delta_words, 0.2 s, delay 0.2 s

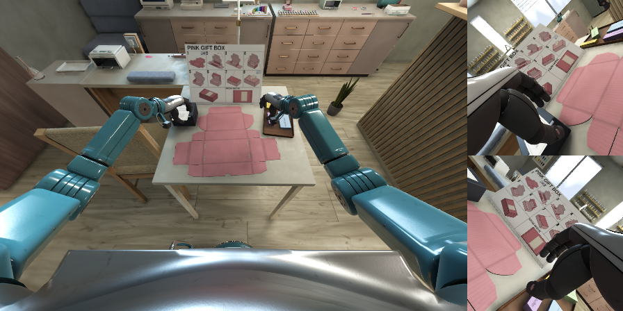R 143 465 552, -12 94 33, -34 -35 87, 47, tips 15 16 124, 21 78 125, 4 78 125. L -210 466 528, 15 94 29, -43 33 -84, 47, tips 15 -16 124, 21 -77 125, 4 -78 126. Base. Head 0 56. Camera 1393, 0 83 56, 100 0 0

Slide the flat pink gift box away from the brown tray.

R down 39 open 1t500500500i500500500m500500500 L down 38 open 1t500500500i500499500m500500500 B500500500 E500500
